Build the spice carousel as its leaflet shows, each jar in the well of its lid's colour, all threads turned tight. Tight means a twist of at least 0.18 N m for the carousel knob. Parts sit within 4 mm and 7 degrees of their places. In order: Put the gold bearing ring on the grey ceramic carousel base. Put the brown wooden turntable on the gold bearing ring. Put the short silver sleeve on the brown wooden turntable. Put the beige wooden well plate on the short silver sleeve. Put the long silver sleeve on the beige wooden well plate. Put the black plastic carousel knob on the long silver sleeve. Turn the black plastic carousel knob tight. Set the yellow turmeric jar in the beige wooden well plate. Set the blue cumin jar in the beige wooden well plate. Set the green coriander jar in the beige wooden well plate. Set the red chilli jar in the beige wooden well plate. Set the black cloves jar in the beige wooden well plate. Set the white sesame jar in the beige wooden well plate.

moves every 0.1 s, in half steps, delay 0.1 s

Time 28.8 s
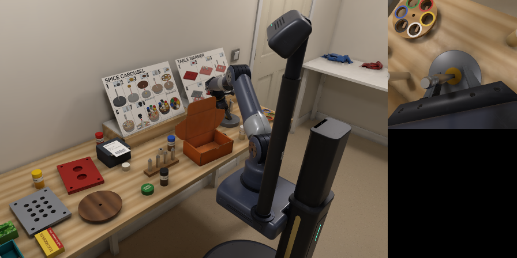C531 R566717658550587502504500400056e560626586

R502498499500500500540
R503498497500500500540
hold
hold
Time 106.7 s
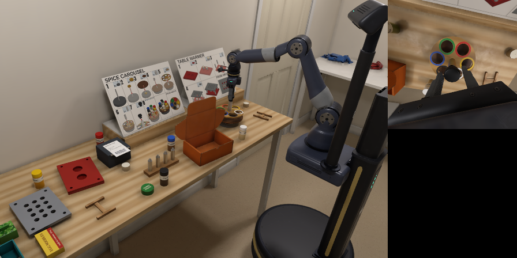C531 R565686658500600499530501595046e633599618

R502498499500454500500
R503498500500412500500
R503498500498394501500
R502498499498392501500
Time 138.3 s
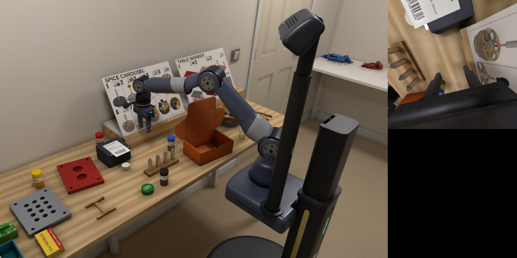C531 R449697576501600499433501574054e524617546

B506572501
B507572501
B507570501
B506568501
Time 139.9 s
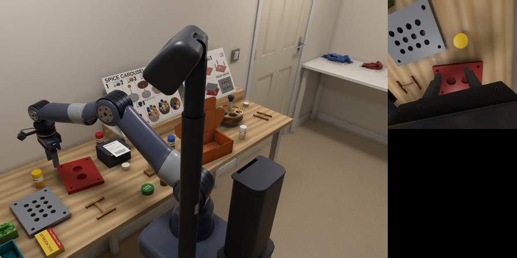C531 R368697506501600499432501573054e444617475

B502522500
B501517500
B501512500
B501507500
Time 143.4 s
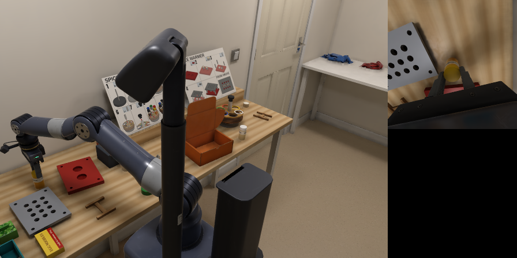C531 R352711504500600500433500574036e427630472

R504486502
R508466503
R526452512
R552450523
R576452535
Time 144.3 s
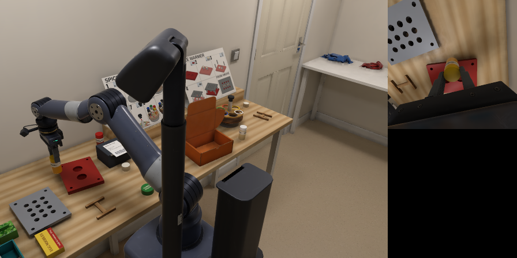C531 R372696514500600500433500574036e442613474

R595474545
R593476546500502500500
R595476545
R595476545
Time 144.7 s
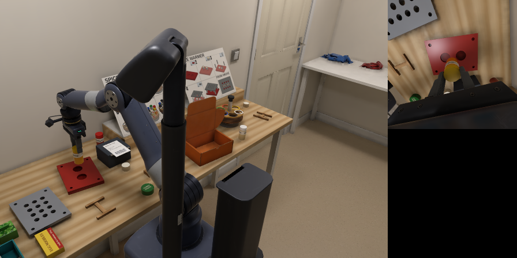C531 R392691525500600500434500575036e455603476

R593478543
R595480545502502499500
R596480546
R595480545
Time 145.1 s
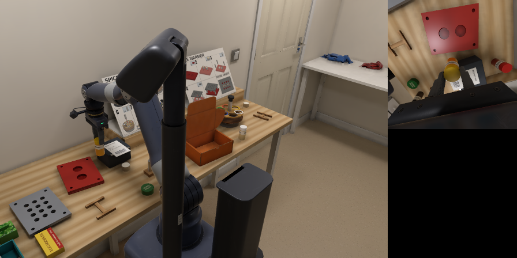C531 R410687534499600500434500575036e466597477

R592482542499500498500
R583484537
R566486530
R544490520
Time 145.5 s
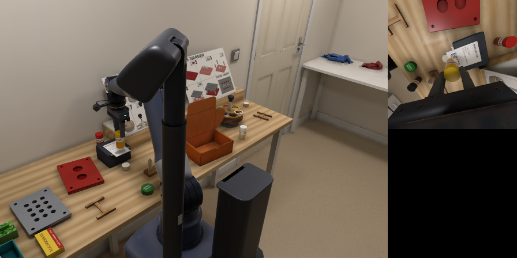C531 R432683545500600500434500575036e476594479

R519496510500502500500
hold
hold
R500498497
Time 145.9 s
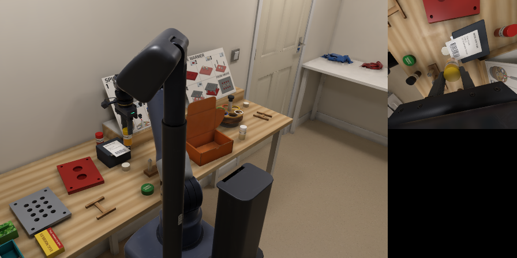C531 R438682548500600500435500576036e478594480

hold
hold
R500498497
hold
hold
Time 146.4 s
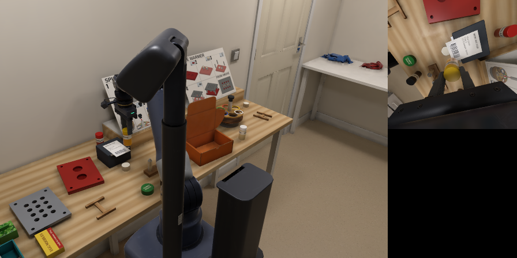C531 R437682547500600500435500576036e478594479

hold
R502494499
R502482499e500482500
R502464499e500464500
R502452499e500456500
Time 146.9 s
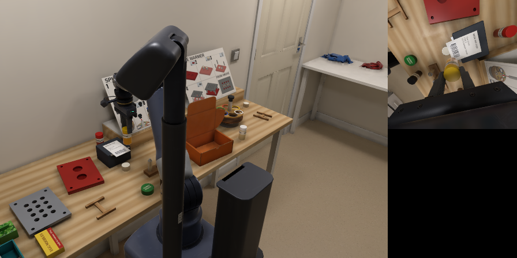C531 R437680547500600500435500576036e478593479

R502448499e500456497
R502450499e500458497
R502458499e500460500
R500470500e497462503
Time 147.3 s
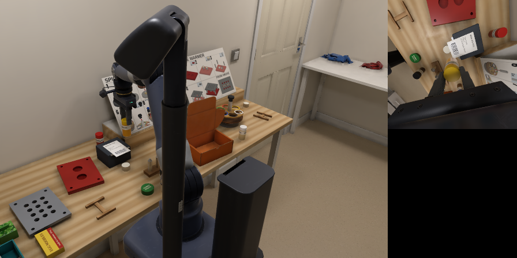C531 R437668547500600500435500576036e478583479

Re497478503
hold
hold
hold
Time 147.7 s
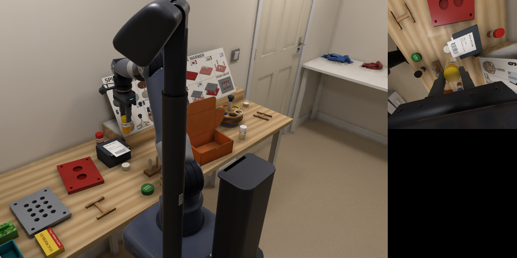C531 R437666547500600500435500576036e478578479

hold
hold
B501494500
B503485500
R505498503 B504474500
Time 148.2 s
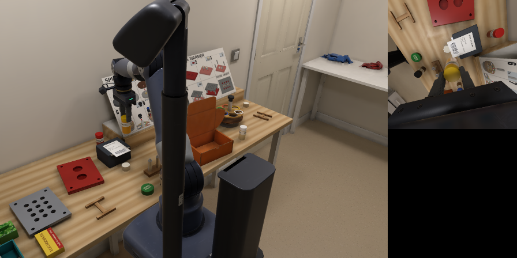C531 R437666547500600500435500576036e478578480

B505465500
B507456500
B508449501
B509444501
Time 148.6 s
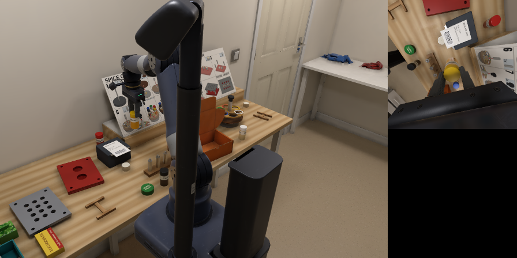C531 R446666560500600500435500576036e487578492

B510440500
B510437500
B511433501
B511434500
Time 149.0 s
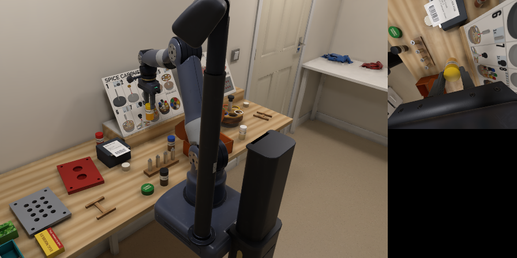C531 R459666579500600500435500576036e502578514

B510436500
B509440500
B509446501
B508452501
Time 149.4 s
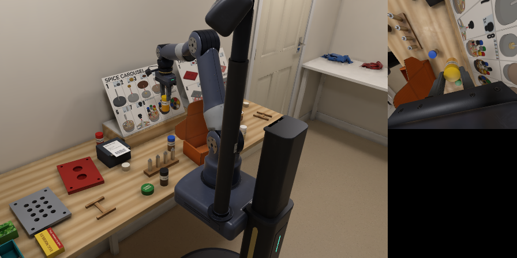C531 R478666606500600500435500576036e518578538

B507458500
B505468500
B503478500
B502488500
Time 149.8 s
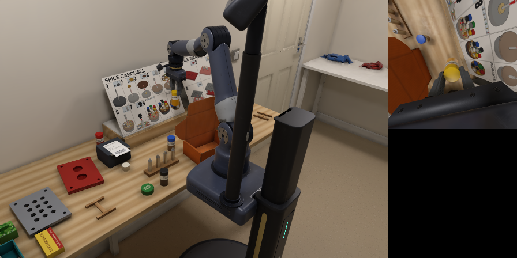C531 R488666621500600500435500576036e528578553

hold
R499498496
hold
hold
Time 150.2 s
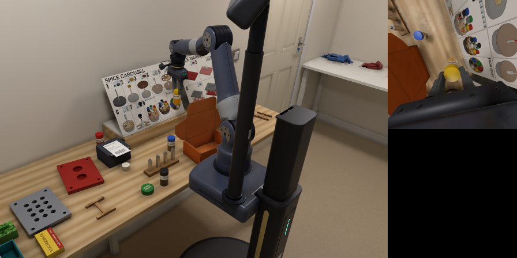C531 R489666623500600500435500576036e530578556

hold
R526488515
R552480529
R575484543
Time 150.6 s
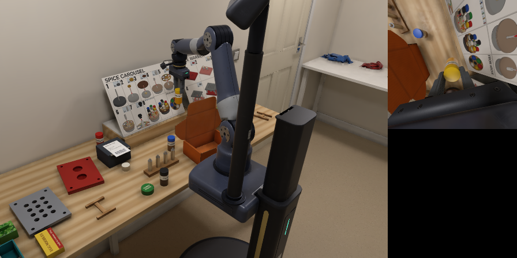C531 R493664626500600500435500576036e531578556

R590492554
R597496559
R597496556
R596490555
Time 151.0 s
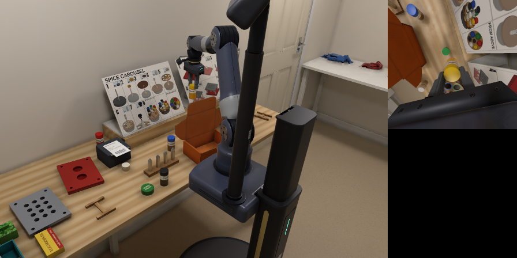C531 R512663638500600500435500576036e537579561

R594486553
R596486555
R597484556
R594486553
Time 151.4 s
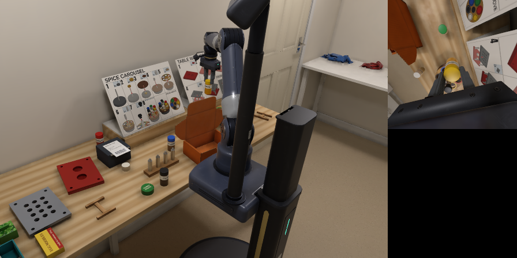C531 R533660651500600500435500576036e545582568

R594490553
R596498555
R596504552
R596512546
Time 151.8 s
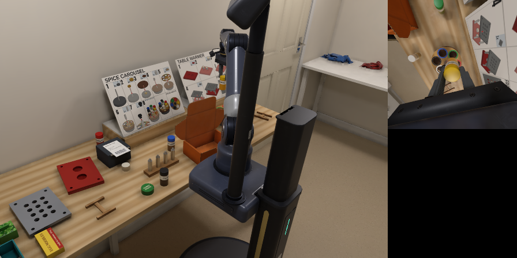C531 R554659663500600500435500576036e553590578

R591522537
R577542515
R559560494
R532578482
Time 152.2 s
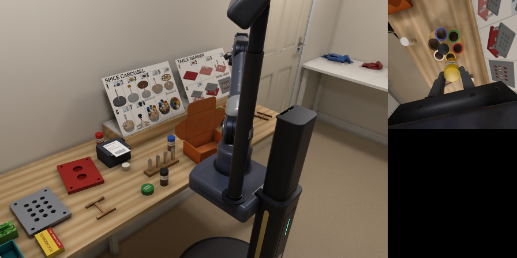C531 R573667670500600500435500576036e562599586

R511590480
R502582485
R501562492
R500532497
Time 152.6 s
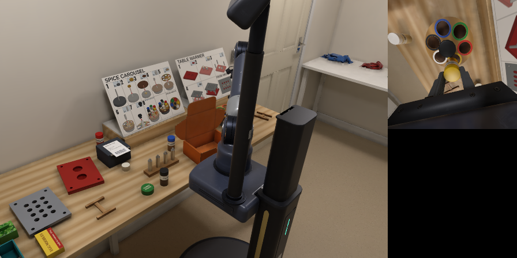C531 R576685667500600500435500576036e564600587

hold
R499498498
hold
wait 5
R494502505
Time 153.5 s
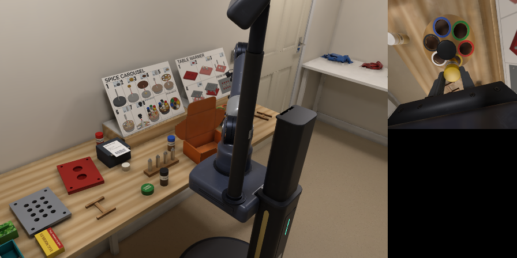C531 R576688667500600500435500576036e564601588

R491508511
R494510508
R497510503
R499514498
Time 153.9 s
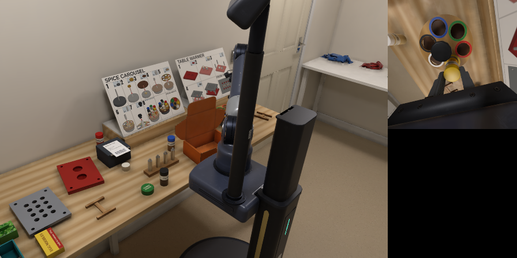C531 R575690669500600500435500576036e564603589

R500520497
R500524497
R500528497
R499526498
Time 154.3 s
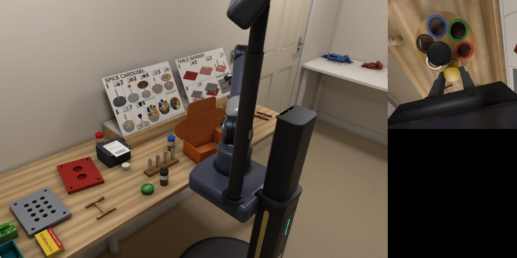C531 R575695669500600500435500576036e564605591

R499520498
R500512497
R500502497
hold
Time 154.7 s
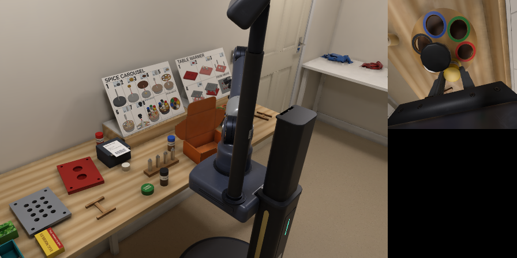C531 R575699669500600500435500576036e564607592

hold
R502498499500500500510
R502498499500500500507
hold
hold
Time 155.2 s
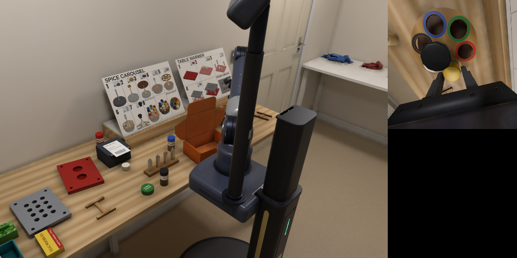C531 R575699669500600500435500576043e564607592

R499484498
R499458498
R497434505506500500500
R494420521514498498500
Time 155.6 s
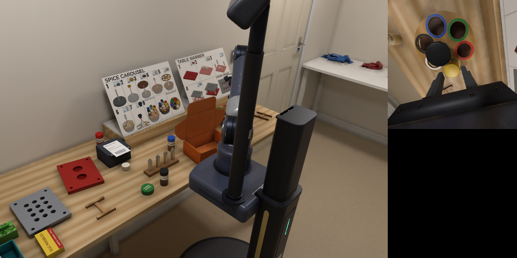C531 R575693669500600501435499576043e564605591

R484410522521494497500
R464404505521492497500
R445406482519488497500
R433418463514486498500
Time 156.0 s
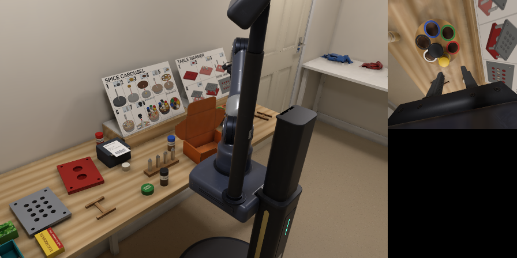C531 R571676672501599514432491573043e561595583

R425434451511484498500
R420448445510482499500
R416458440507482499500
R414464437506480500500
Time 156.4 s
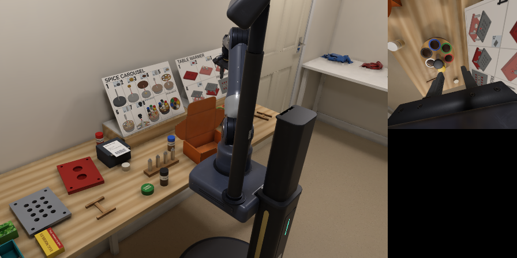C531 R552660661500597524422485561043e554581567

R412472436504478502500
R411480434504478502500
R412488433506478500500
R411492432504476502500
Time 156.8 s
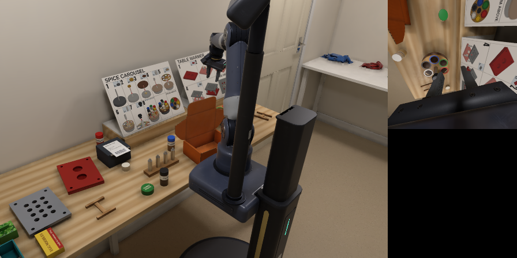C531 R535655648496596528415482549043e549573553

R410496430503474500500
R411504432503474500500
R414512429501474502500
R418516428498472501500
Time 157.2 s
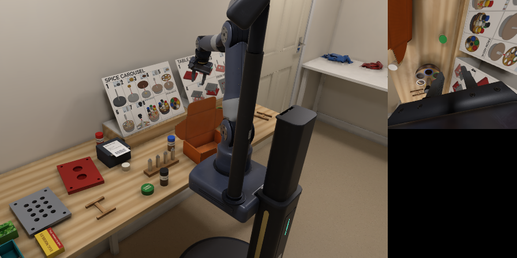C531 R513655631490595530406481529043e545569541

R420522427497472500500
R421530425497472500500
R426540421496472498500
R434546422495474497500
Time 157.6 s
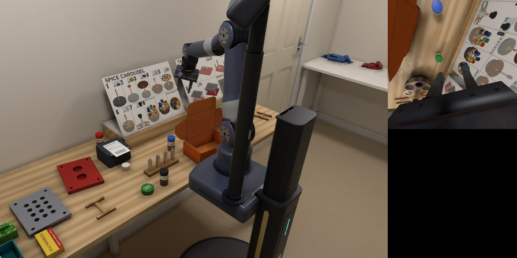C531 R495661614485595526402482508043e543568534

R444556421490476495500
R454566423489476494500
R465574427488478492500
R477582428485480489500
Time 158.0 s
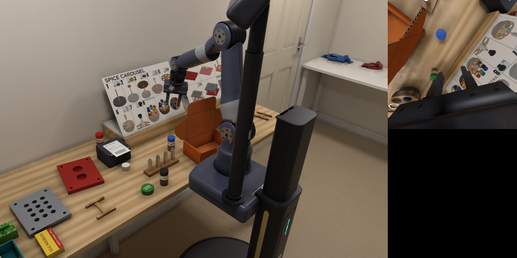C531 R483674597486598517401487491043e538569534

R492588436485482486500
R507594444484486485500
R513588454485492486500
R516572467488496489500
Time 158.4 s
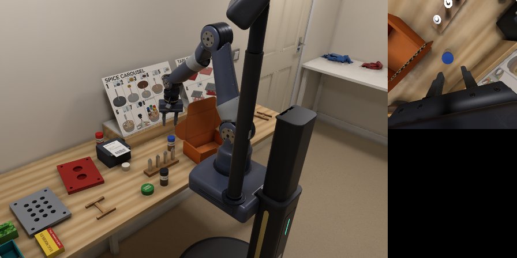C531 R482694583496600505402497480043e528573541

R517546480491498492500
R509518492
hold
hold
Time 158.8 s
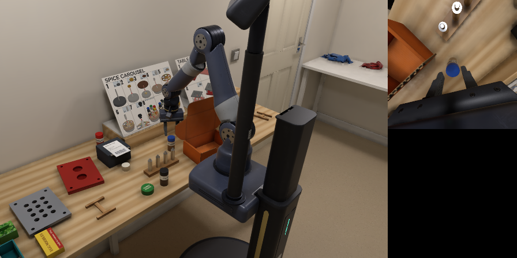C531 R485703580500600499402500479043e522577546

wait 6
R501500502
hold
R503500500
R503500500
hold
R501502502500500500511
R501516502
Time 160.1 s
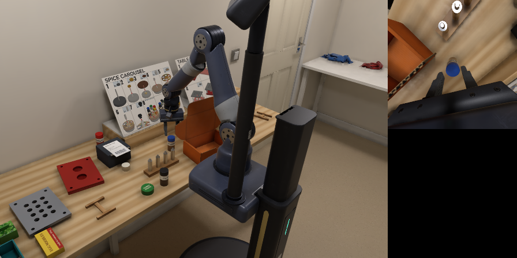C531 R485703580500600499402500479043e522577546

R503530500501498502500
R503536500
R501532502
R501518502
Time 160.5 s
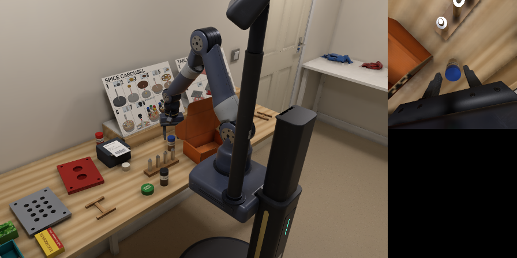C531 R485710580500600500402500478054e519579549

hold
R502498499
hold
hold
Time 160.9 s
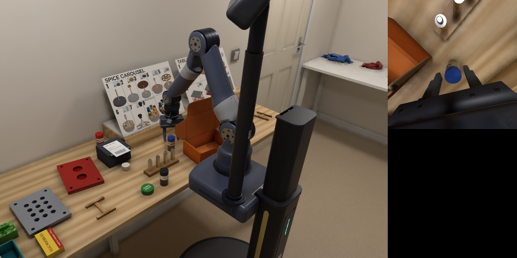C531 R485711580500600500402500478054e517581551

hold
R502500499500500500471
hold
hold
hold
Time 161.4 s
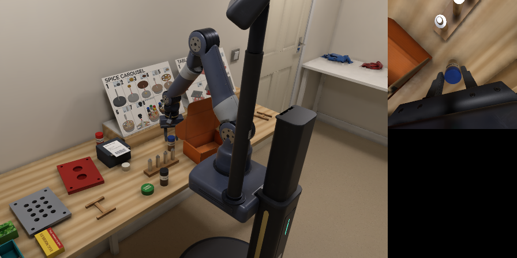C531 R485711580500600500402500478038e517581551

hold
hold
R503484500
R501456502
R501432502
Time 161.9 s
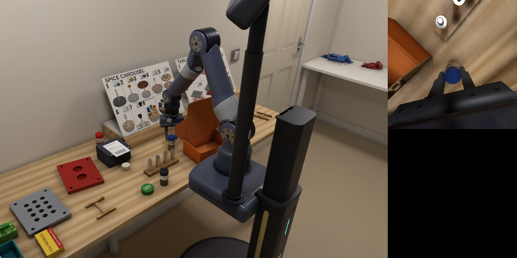C531 R485709580500600500402500478036e518580550

R503418500
R502414499
R500412500
R506424513500506500500
